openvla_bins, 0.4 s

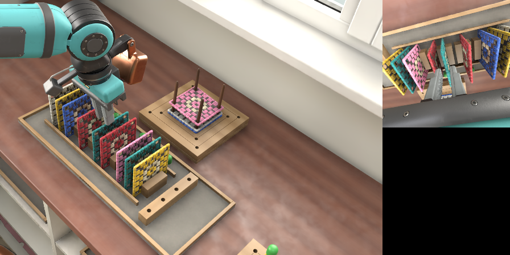R -182 -26 941, 0 63 77, -73 -53 43, 16. Camera 1593, 11 -71 -70

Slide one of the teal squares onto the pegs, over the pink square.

127 129 128 129 128 128 38
